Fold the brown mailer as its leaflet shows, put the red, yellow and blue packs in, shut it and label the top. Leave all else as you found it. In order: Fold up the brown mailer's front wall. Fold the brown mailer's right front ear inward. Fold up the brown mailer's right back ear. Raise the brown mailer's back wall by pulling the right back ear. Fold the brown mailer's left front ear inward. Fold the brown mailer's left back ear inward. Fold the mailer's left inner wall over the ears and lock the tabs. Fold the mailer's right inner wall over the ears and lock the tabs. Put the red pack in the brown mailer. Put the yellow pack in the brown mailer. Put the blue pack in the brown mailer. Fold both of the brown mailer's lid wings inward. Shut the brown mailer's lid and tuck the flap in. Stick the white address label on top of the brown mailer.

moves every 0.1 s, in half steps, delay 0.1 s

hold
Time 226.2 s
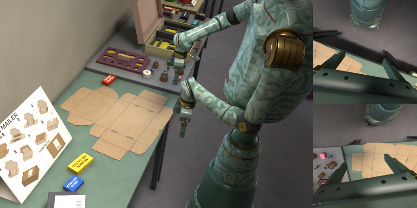C538 R556777663499600500486500401110e618696690 L560782573500600500486500401110e611724520

Le493500495
Le484500486
hold
hold
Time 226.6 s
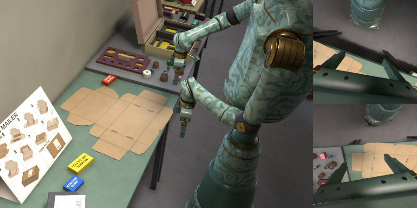C538 R556777663500600500486500401110e618697690 L560782573500600500486500401110e609724519

hold
hold
B502500493
B507501479
B513501460
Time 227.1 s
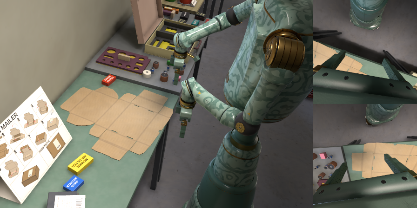C538 R557777664499600500484500401110e620696691 L560782574500600501485500401110e607724519

R498500500 B517502445
B520502437
B521502435
B519501440
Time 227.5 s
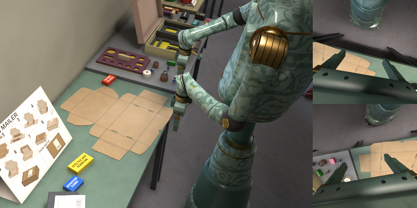C538 R565777675500600500469500405110e633696692 L554782586500600501469500405110e590724525

B515501452
B509501469
hold
hold
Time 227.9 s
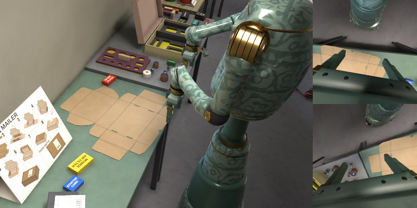C538 R572778684499600500458500409110e640696691 L550782596500600500458500409110e581724530

hold
hold
hold
hold
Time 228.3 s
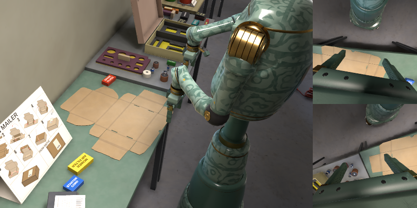C538 R573777683499600500458500409110e640696691 L551782595500600501458500409110e582724529

hold
hold
R496490486500486500460 L483490506500514500480
R489482473500470500460 L463478514500530500500
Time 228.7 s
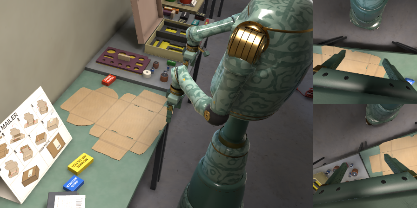C538 R572777683499600500458500409108e640696691 L551782595500600501457500410108e581724530

R481472458500452500460 L443466525500548500500
R480466450500442500460 L429458529500560500500
R479462444500436500460 L421454532500566500500
R479460442500436498470 L421454532500566500500
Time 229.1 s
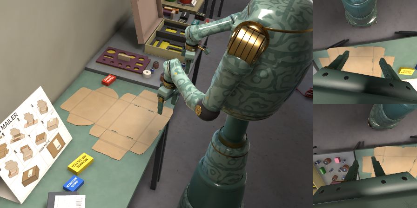C538 R569771674499600500493500400016e636696691 L538775601500600501428500431090e567721535

R479460442500436498500 L423454533500564500500
R477462444500436500500 L423452531500564500500
R477462444500436500500 L421452532500564500500
R477462444500436498500 L421454532500566500500
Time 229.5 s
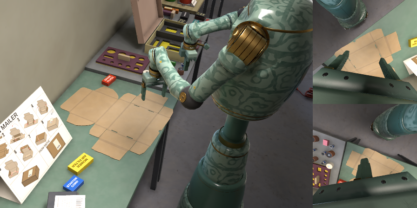C538 R564763662499600500539500408000e629696691 L522765607500600500404500471090e552712543

R479462442500436498500 L423454533500566500500
R479462442498436500500 L423452533500566500500
R479462444498436500500 L423452531500566500500
R479462444500440500500 L425454531502562500500
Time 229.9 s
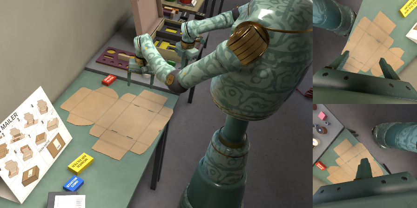C538 R560755650500600500576500435000e620696689 L506756614501600499402501518090e540699552

R480464450500458500500 L435460528502540502500
R483470458500476500500 L446468523502518502500
R491482473 L471480512
R499492488 L490492503
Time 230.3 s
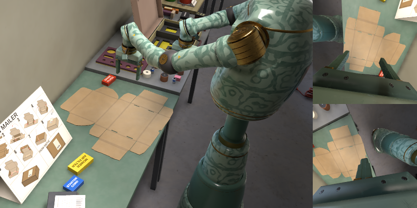C538 R556748641500600500591500458000e613695686 L493749619501600500409501542090e534687560

hold
L502500500
hold
hold
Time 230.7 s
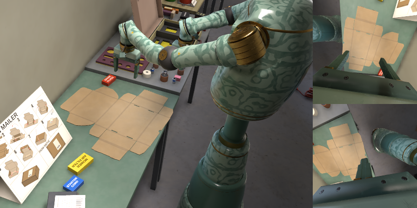C538 R556748640500600500591500458000e612695686 L493748619500600500409500542090e534687560

R500502500 L500502500
R500508500e498506500 L500506500e500506502
R500516500e495508505 L502514500e502516504
R500524500e493514507 L502524500e502528502
R500530500e493520509 L500532500e502536502
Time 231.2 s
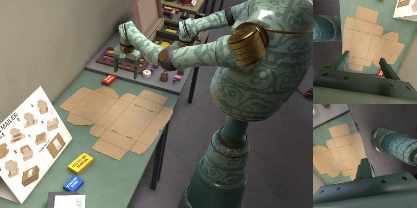C538 R556750640500600500591500458000e612697687 L493750619500600500409500542090e535690560

R502540500e493528507 L500540500e502542504
R502546500e495532507 L500546500e502544504
R502552500e497538504 L500552498e502544504
R502546500e494536503 L500546498e502544502
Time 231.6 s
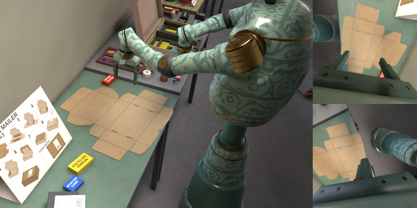C538 R556760640500600500591500458000e611704688 L493760619500600500409500542090e535699561

R500540500e494534503 L502540500e500542502
R500534500500500500500e495534505 L502534500e500542502
R500538498e494536503 L502538500e500542502
R502538498e494536503 L500538500e500542502
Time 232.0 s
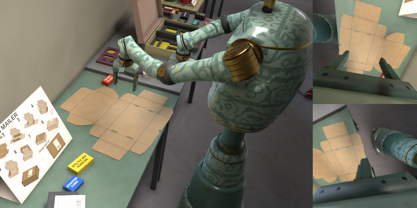C538 R556768640500600500591500458000e610711688 L493768619500600500409500542090e536708561

R502538500e495536505 L500538500e498542502
R500540500e495536505 L502540500e500544502
R500536500e495536505 L502538500e500544500
R500536500e495536505 L502538500e498544500
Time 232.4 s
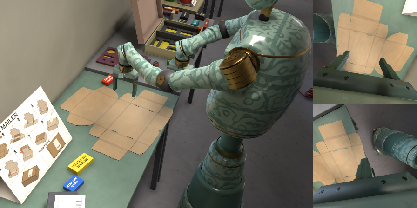C538 R556777640500600500591500458000e609718689 L493777619500600500409500542090e536717561

R502538500e495536505 L500538498e498544500
R502540500e495536505 L500540498e498544502
R500540500e495538505 L500540500e498544502
R500540500e495538505 L502540500e498546500
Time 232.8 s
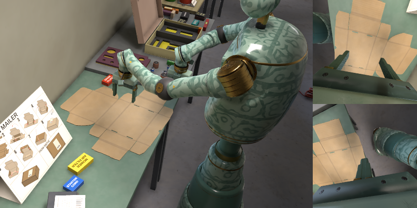C538 R556785640500600500591500458000e608725690 L493785619500600500409500542090e535727561

R500540500e495538505 L502538500500500500500e498546500
R502538500e495538505 L500538500e498546502
R502538500e495540505 L500540500e498548502
R500542500e495540505 L500542500e498550500
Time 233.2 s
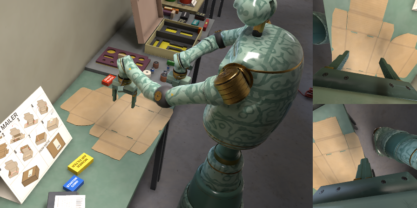C538 R556793640500600500591500458000e608733691 L493793619500600500409500542090e535737561

R500542500e493540505 L502542498e498550500
R500538500e493538505 L502540498e498550500
R502538498e493538505 L502540500e498548500
R502538498e493538505 L500538500e498548500
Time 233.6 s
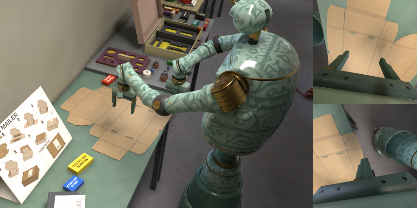C538 R556802640500600500591500458000e606741692 L493802619500600500409500542090e535747560

R500540500e493538505 L500538498e498548500
R500538500e493538505 L500538500e498548500
R500540500e493538505 L502542500e498550502
R502540500e493540507 L502540500e498550502
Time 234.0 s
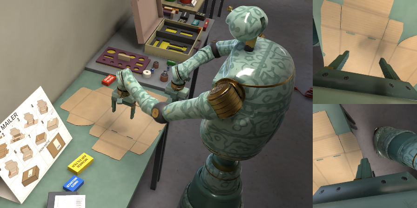C538 R556810640500600500591500458000e605749693 L493810619500600500409500542090e535757560

R502540500e491538507 L502538500e498550500
R500538498e491538507 L500538500e498550500
R500538500e491538507 L500540498e498550502
R500536500e491536507 L500536500e500552502
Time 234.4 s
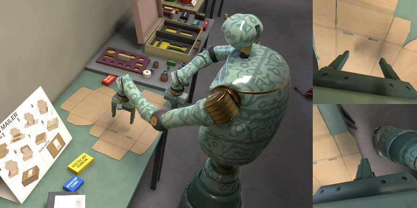C538 R556818640500600500591500458000e604757695 L493819619500600500409500542090e535768560

R502530500e487532510 L502528500e500552502
R502520500e487522510 L502518500e500542504
R500510500e491510507 L500510500e500522504
L500502500
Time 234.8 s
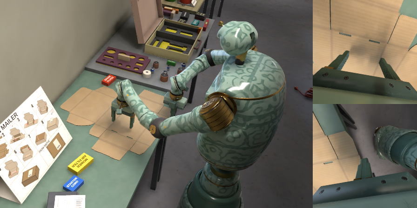C538 R556824640500600500591500458000e601762696 L493824619500600500409500542090e535777561

hold
hold
hold
hold
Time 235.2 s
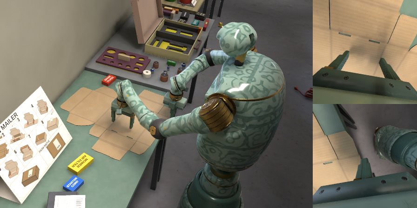C538 R556824640500600500591500458000e601762696 L493824619500600500409500542090e535776561

R500510498 L491508507500502500500
R500518496 L478518515
R499522494 L470522520498502500500
R499520494500502500500 L472520517
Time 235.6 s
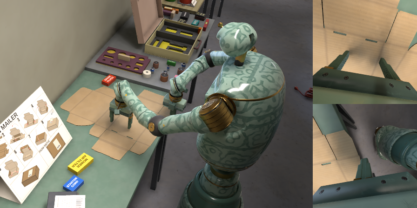C538 R556827639500600500591500458000e601763695 L489827622501600499410501543090e532771564

R500516496 L483514510
R500512498 L494512503
R500510500 L500510498
R500508500 L502514496
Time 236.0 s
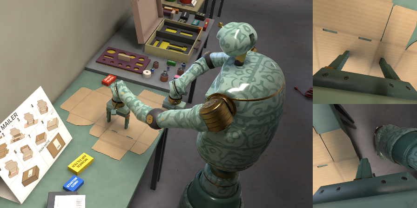C538 R556830639500600500590500457000e601765694 L487829623500600500410500543089e530768566

R500508500 L502518496
R500508500 L503520496
R498506500 L503522496
hold
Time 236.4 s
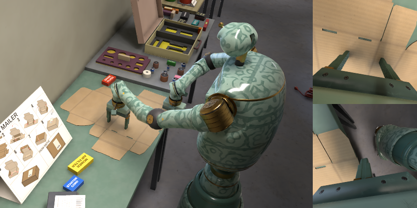C538 R556831639500600500590500457000e602766694 L487829623500600500410500543089e530767566

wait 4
R496500502
hold
hold
hold
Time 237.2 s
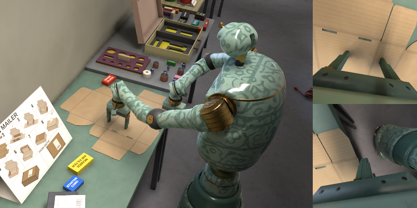C538 R556831639500600500590500457000e602766694 L487829623500600500410500543089e530768566

R491500505 L503524496
R483498508 L503526496
R483498508 L503528496
R487498508
R485492508
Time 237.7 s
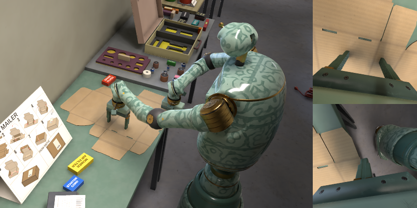C538 R554831640501600500590499457000e601765694 L487829623500600500410500543089e530767567

R485482506 L503528496
R481460506
R475442509
R461434515
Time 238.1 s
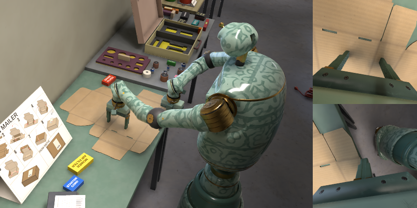C538 R553826641501600500590499457000e599761695 L486829624500600500409500542089e530767567

R452438520
R441450525
R433466528
R425482533
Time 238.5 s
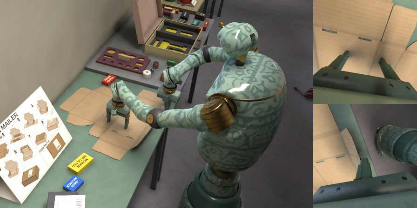C538 R545814645501600500590499457000e594754696 L486829624500600500409500542089e530767567

R424500535
R426522535
R430538535
R443550529
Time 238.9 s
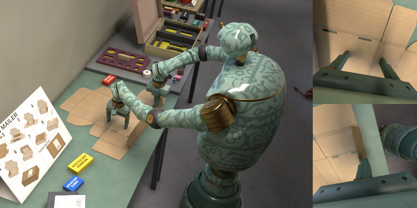C538 R530815651500600499590499457000e588755692 L486829624500600500409500542089e530767567

R464552520
R510528501
R553508486
R588500479
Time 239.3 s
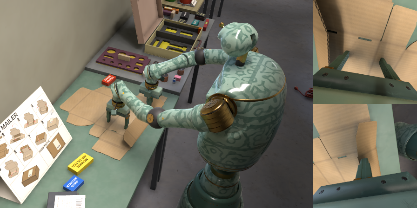C538 R527820653499600500590501457000e589757692 L486829624500600500409500542089e530767567

R589488489
R582492514
R569500540
R531504559
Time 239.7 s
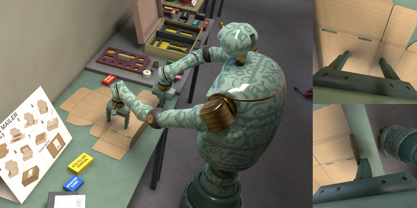C538 R545818653499600500590501457000e602756700 L486829624500600500409500542089e530767567

R490504564
R453502548
R436502524
R429500496
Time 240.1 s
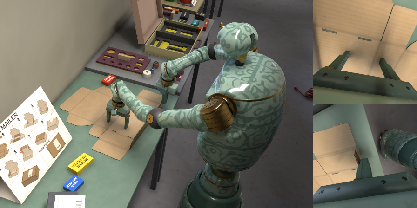C538 R542819663500600500590500457000e602754700 L486829624500600500409500542089e530767567

R430500474
R438500453
R450500439
R472500433
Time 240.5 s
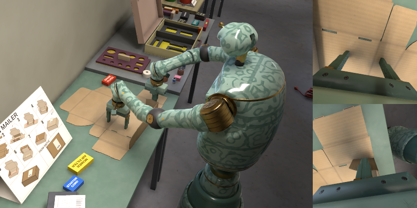C538 R530819658501600500590500457000e590756693 L486829623499600500409500542089e530767567

R482500434500504502500e468514470
R472500485500530504500
R452500538499560506500
R440502570497576506500
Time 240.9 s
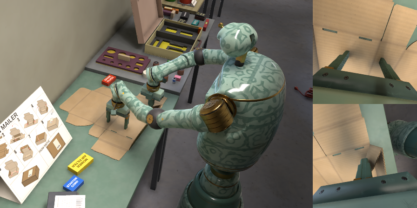C538 R524818650498600500583501445000e585757689 L486829623500600500409500543089e530767567

R441506576497578508500
R449510581497578508500
R460512585497578508500
R467514591499578508500
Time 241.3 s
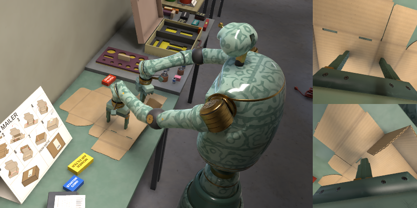C538 R513819665494600500541502409000e584756689 L486829623499600500409500543089e530767567

R471516592499578508500
R471516590499578508500
R472516588499576508500
R477514577499564506500
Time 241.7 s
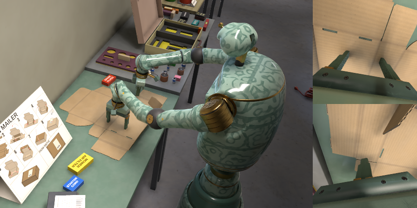C538 R507822683489599503486502401000e583755688 L486829623499600500409500543089e530767567

R481512563499550506500
R488508536500530504500
hold
hold
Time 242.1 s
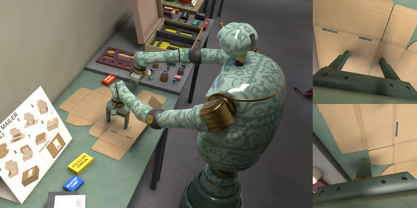C538 R504824693488599506457500410000e581755686 L486829623499600500409500543089e530767567

hold
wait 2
R498504502
hold
hold
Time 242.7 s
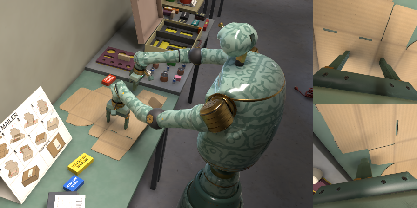C538 R504824694487599506457500410000e581755686 L486829623499600500409500543089e530767567

hold
R494518503
R492532503
R494530501
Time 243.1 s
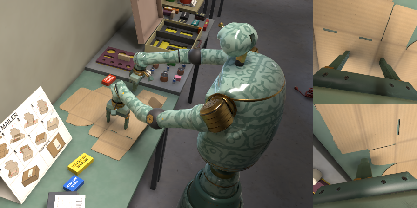C538 R503827694488599506457500410000e580756684 L486829623499600500409500543089e530767567

R498518500
R498512502
R498512502
hold
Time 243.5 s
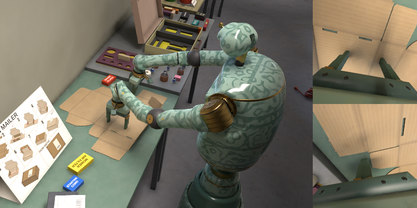C538 R503830694488599506457500410000e579757683 L486829623499600500409500543089e530767567

hold
R498508500
R498510500
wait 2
R493506493
R490502487
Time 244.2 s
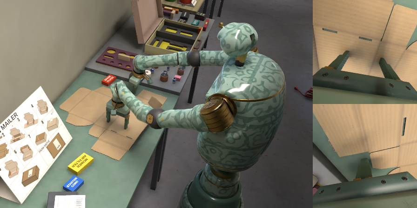C538 R503830694488599506457501410000e579757683 L486829623499600500409500543089e530767567

R488502483
R493500489
R495494495
R495484493
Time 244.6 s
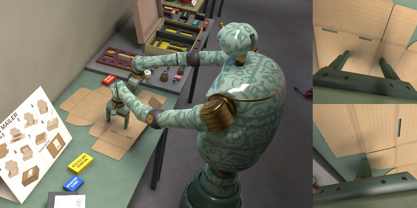C538 R502829692488599507457501410000e578757682 L486829623499600499409500543089e530767567

R492466487
R487450479
R480442466
R472440451
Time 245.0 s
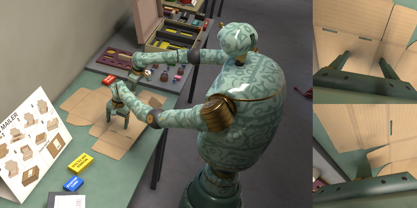C538 R501820689488599507457501410000e578754685 L486829623499600499410500543089e530767567

R464452432
R458470420e466482472
R458494414
R458512418
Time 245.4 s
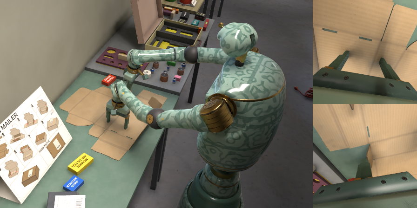C538 R494812674488599506457500410000e572750679 L486829623499600500410500543089e530767567

R461538424
R466556436
R476566454
R485564472
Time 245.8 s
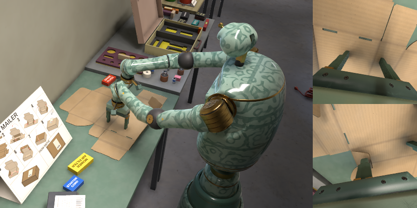C538 R488822660488599506457500410000e564753664 L486829623499600500410500543089e530767567

R493526491
R498478504500500500522 L506524497
R502440520 L504510498
R506428530 L506496501500502498508
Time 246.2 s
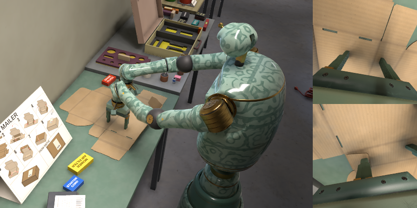C538 R487820660488599506457500410000e564753665 L486829623500600500410500543089e530768566

R508432549 L526486517
R512444565 L552480532
R512466567e514476535 L566488532
R508484553 L567502522
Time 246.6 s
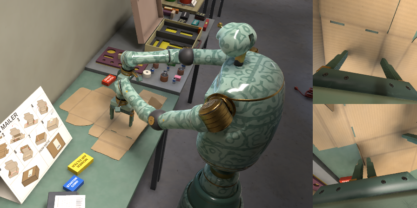C538 R489809672488599506457500410022e567748674 L495826629500600500410500543097e535771568

R504494530500500500500 L564508514
L562508511
L541504507
hold
